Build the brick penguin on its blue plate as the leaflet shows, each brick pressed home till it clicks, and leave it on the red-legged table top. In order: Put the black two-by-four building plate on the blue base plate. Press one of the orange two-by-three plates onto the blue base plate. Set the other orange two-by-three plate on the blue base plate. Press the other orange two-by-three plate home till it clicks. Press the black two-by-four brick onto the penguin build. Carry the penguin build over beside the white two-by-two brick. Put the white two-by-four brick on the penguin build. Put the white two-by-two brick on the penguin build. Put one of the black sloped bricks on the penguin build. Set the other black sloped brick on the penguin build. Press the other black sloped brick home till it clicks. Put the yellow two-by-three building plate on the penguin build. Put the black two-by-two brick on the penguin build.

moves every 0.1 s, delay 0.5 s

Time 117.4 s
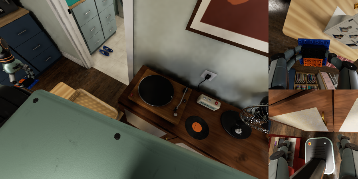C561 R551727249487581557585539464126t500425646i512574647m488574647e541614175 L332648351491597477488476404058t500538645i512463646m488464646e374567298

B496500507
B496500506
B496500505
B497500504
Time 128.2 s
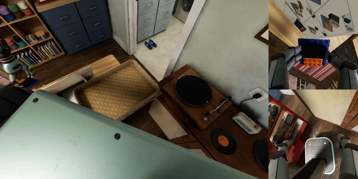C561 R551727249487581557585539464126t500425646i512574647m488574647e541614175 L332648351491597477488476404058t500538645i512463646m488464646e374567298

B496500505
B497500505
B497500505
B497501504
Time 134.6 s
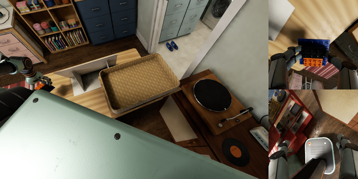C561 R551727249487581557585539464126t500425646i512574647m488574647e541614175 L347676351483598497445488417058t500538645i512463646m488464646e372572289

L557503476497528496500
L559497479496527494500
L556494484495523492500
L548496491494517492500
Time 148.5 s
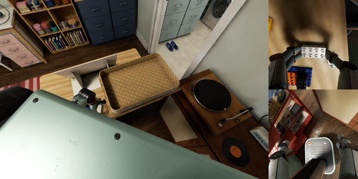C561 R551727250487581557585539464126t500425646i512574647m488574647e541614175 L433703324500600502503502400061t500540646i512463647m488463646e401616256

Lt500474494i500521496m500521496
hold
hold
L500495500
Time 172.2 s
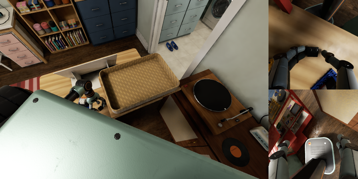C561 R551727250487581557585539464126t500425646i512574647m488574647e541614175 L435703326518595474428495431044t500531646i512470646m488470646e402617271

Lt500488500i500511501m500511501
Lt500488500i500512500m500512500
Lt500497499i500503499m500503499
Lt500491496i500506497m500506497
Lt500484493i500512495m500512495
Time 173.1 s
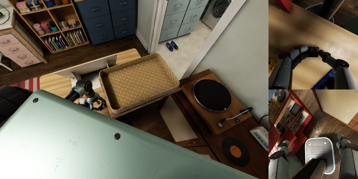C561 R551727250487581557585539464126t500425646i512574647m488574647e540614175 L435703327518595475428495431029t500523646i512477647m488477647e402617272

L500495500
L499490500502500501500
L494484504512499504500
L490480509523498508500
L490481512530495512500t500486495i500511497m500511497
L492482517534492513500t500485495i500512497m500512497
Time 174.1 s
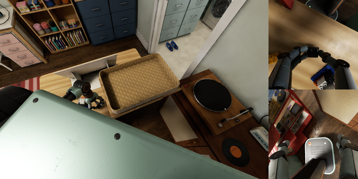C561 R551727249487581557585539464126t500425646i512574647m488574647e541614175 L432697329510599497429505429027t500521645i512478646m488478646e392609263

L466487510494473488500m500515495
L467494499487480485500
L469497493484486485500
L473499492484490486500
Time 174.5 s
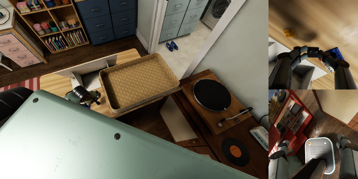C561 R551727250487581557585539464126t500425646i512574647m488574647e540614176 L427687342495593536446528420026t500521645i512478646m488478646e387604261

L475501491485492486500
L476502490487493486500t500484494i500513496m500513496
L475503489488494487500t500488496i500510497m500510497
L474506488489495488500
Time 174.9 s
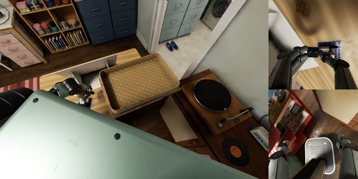C561 R551727249487581557585539464126t500425646i512574647m488574647e541614175 L413683345501597524482524405026t500521645i512478646m488478646e373581278

L475508487491497488500
L484507489495498492500
L493505493498499497500
hold
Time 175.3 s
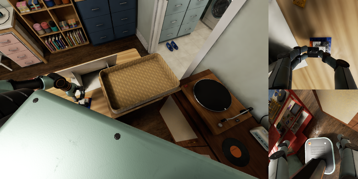C561 R551727249487581557585539464126t500425646i512574647m488574647e541614175 L402684341518598505496506400026t500521645i512478646m488478646e371570286

L501500499
hold
hold
L501501500
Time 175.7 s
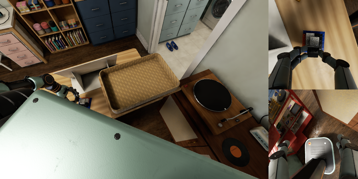C561 R551727250487581557585539464126t500425646i512574647m488574647e541614175 L394687337532595496500496400027t500521645i512478646m488478646e372576282

L501503500500501500500
L501504499
L501505499
L502506500
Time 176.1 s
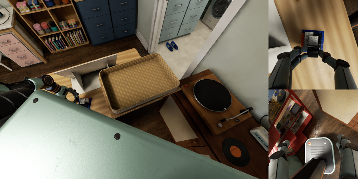C561 R551727249487581557585539464126t500425646i512574647m488574647e541614175 L393688336531595495500495400027t500521645i512478646m488478646e372577282

L502506500
L502506499
L502505499
L503504499
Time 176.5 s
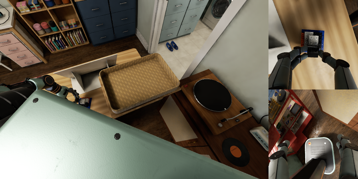C561 R551727250487581557585539464126t500425646i512574647m488574647e541614175 L394689336531595495499495400027t500521645i512478646m488478646e373580281

L502503500
L501503500
L501503500
L501502499
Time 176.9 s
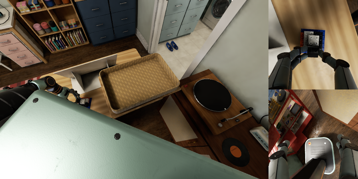C561 R551727250487581557585539464126t500425646i512574647m488574647e541614175 L394692336531595495499495400027t500521645i512478646m488478646e375585279

L501500498
L501501498t500485494i500512496m500512496
L501501500500500501500t500483494i500513496m500514496
L501503500500500502500t500485495i500512497m500512497
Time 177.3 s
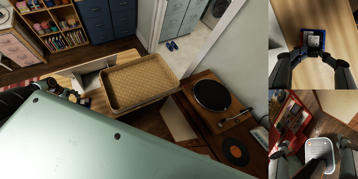C561 R551727250487581557585539464126t500425646i512574647m488574647e541614175 L394694336531595495499495400027t500521645i512478646m488478646e376588278

L501505500500500503500t500484494i500513496m500513496
L501506500500500504500t500482493i500515496m500515495
L501506500500500505500i500514496
L501506499500500504500
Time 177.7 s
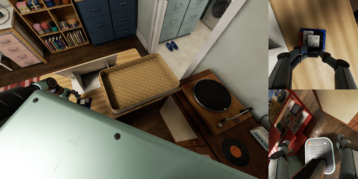C561 R551727250487581557585539464126t500425646i512574647m488574647e541614175 L394695336531595495499495400026t500521645i512478646m488478646e376588278

hold
L500506500499500501500
hold
hold
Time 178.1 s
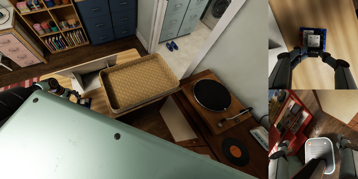C561 R551727250487581557585539464126t500425646i512574647m488574647e540614176 L394696337527596495499495400026t500521645i512478646m488478646e376589278

L500502500500500500500t500486495i500511497m500511497
L500499500t500495498i500504499m500504499
L500499500t500501500i500499500m500499500
Lt500502500i500498500m500498500
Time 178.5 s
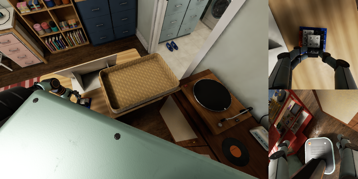C561 R551727250487581557585539464126t500425646i512574647m488574647e540614176 L394696337524597495499495400026t500521645i512479646m488478646e376589278

Lt500503500i500497500m500497500
Li500497500m500497500
hold
Lt500502500
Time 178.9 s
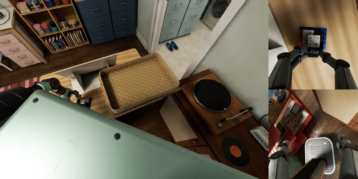C561 R551727250487581557585539464126t500425646i512574647m488574647e541614175 L394695336524597495499495400028t500523645i512478646m488478646e376588278

L501498500t500505500i500496500m500496500
L501494500
L498490501501501501500
L487484505506503507500
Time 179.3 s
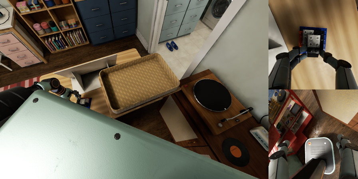C561 R551727250487581557585539464126t500425646i512574647m488574647e541614175 L394695336524597495499495400035t500526645i512474646m488474646e376588278

L476482509510506513500
L473487511513509518500
L473496511514511520500
L473500511514511521500
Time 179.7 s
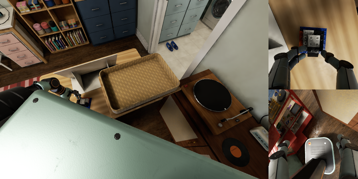C561 R551727250487581557585539464126t500425646i512574647m488574647e541614175 L394694336524597496499496400043t500530645i512471646m488471646e375585279

L470501513513512522500
L467502514512513523500
L459502517509517525500
L451502522506521528500
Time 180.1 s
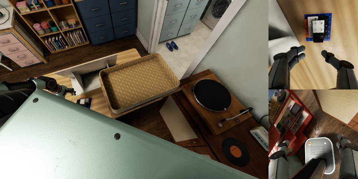C561 R551727250487581557585539464126t500425646i512574647m488574647e541614175 L383689341502599511486511402043t500531645i512471646m488470646e370571284

L448500524500524524500
L448496525493526520500
L453486526489527516500
L461479526488526513500
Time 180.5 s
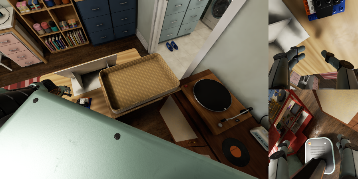C561 R551727250487581557585539464126t500425646i512574647m488574647e541614175 L367690348475592530462519410043t500531645i512471646m488470646e371578278

L473473522487523507500
L484471517485518500500
L492466515484516494500
L498463514483514490500
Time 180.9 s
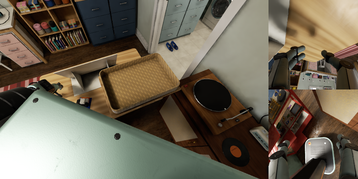C561 R551727250487581557585539464126t500425646i512574647m488574647e541614175 L346688359462585537429498430043t500531645i512471646m488470646e375585279

L503459514483513489500
L508460512485510490500
L509466508488506492500
L507478504493503496500
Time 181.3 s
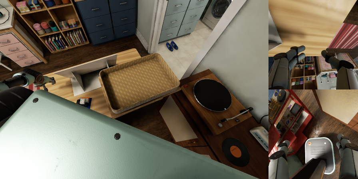C561 R551727250487581557585539464126t500425646i512574647m488574647e541614175 L338677367470591529412485455043t500531645i512471646m488470646e374577288

L504489501
hold
L501498498
hold
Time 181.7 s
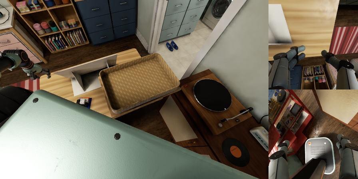C561 R551727249487581557585539464126t500425646i512574647m488574647e541614175 L340661372486598512405490471043t500531645i512471646m488470646e375573296

hold
L501498500
hold
B502500496
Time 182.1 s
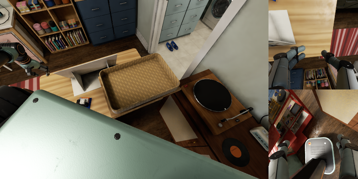C561 R551727249487581557585539464126t500425646i512574647m488574647e541614175 L341659372487599510405490472043t500531645i512471646m488470646e375572297

B506501487
B511501474
B516501461
B521501450
B526501441
B529501433
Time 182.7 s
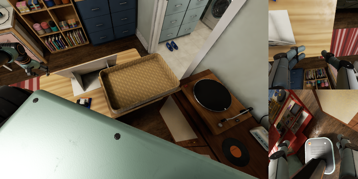C561 R551727250487581557585539464126t500425646i512574647m488574647e541614176 L341659372487599510405490472043t500531645i512471646m488470646e376572299

B532501427
B534501421
L502499500500500500500 B534501422
B533501421
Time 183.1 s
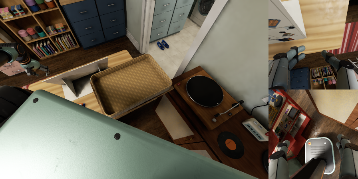C561 R551727250487581557585539464126t500425646i512574647m488574647e541614176 L341659373487599510405490472043t500531645i512471646m488470646e378572302

B533501421
B531501426
B529501433
B525501442
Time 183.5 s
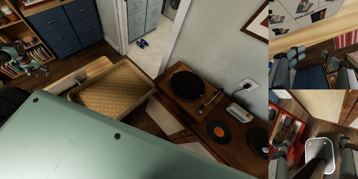C561 R551727249487581557585539464126t500425646i512574647m488574647e540614175 L341659372487599510405490472043t500531645i512471646m488470646e378572302

B521501451
B516501462
B511501474
B505500488
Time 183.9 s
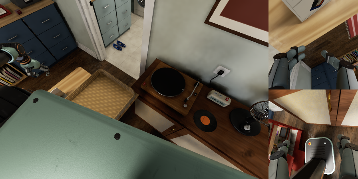C561 R551727249487581557585539464126t500425646i512574647m488574647e540614175 L341659372487599510405490472043t500531645i512471646m488470646e378572300

hold
hold
hold
hold
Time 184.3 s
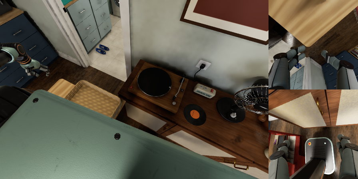C561 R551727249487581557585539464126t500425646i512574647m488574647e540614174 L341659372487599510405490472043t500531645i512471646m488470646e376572297

hold
L504502502
L507507502502499502500
L514517504508498506500
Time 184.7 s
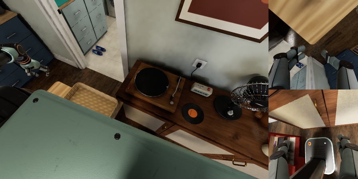C561 R551727249487581557585539464126t500425646i512574647m488574647e541614175 L341659372487599510405490472043t500531645i512471646m488470646e376573297

L521526505514496510500
L525529504517495510500
L525528502519495509500
L526528498518494507500
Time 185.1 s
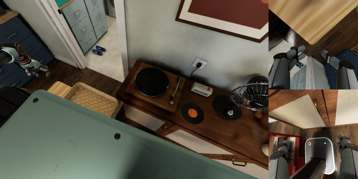C561 R551727249487581557585539464126t500425646i512574647m488574647e541614175 L342660373487599510405490472043t500531645i512471646m488470646e376574296

L530532493517491503500
L535531483514489499500
L539528470509487495500
L537521461500487490500
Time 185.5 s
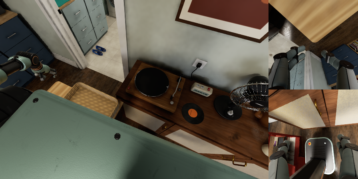C561 R551727250487581557585539464126t500425646i512574647m488574647e541614175 L349670375473592528408484464043t500531645i512471646m488470646e374577290

L534516457491488485500
L529510459483491482500
L525507464477493480500
L522506467473493479500
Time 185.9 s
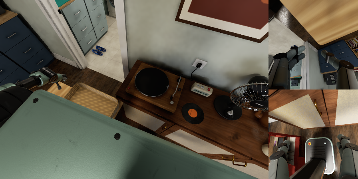C561 R551727249487581557585539464126t500425646i512574647m488574647e541614175 L362683370466584543414492449043t500531645i512471646m488470646e377588280

L522505469472494477500
L524504470473496478500
L523504472476497480500
L519503478482498486500
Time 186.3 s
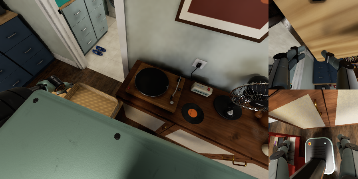C561 R551727250487581557585539464126t500425646i512574647m488574647e541614176 L376690353480595524423500437043t500531645i512471646m488470646e374585279

L511501487491499493500
L505500494
hold
hold
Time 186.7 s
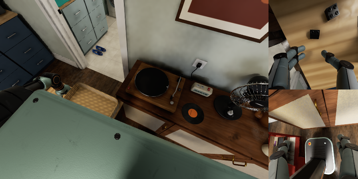C561 R551727249487581557585539464126t500425646i512574647m488574647e541614175 L385693339508599486427496431043t500531645i512471646m488470646e379592282

hold
hold
hold
L501498500
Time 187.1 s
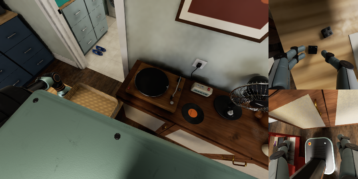C561 R551727249487581557585539464126t500425646i512574647m488574647e541614175 L389694334518595475428495431043t500531645i512471646m488470646e381595282

hold
hold
L501499499
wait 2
L501501499
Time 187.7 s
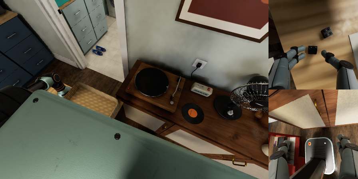C561 R551727250487581557585539464126t500425646i512574647m488574647e541614175 L389694334518595475428495431043t500531645i512471646m488470646e381595282

L501504499500501500500
L501510499500502500500
L501516500500502500500
L502517500
L502514499500501500500
L501508499
L500504499
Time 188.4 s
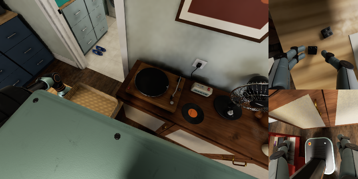C561 R551727250487581557585539464126t500425646i512574647m488574647e541614175 L389696333517595474427495432043t500531645i512471646m488470646e383597282

hold
hold
hold
L501499500500499500500t500493500i500507500m500507500
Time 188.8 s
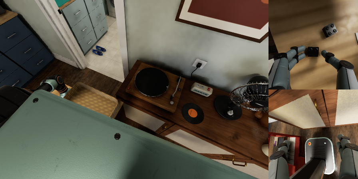C561 R551727249487581557585539464126t500425646i512574647m488574647e541614175 L389702333517595474426495433043t500531645i512471646m488470646e388602283

Lt500489500i500511500m500511500
L501499500500499500500t500489500i500511500m500511500
Lt500499500i500501500m500501500
Lt500493497i500504498m500504498
Lt500485494i500510496m500510496
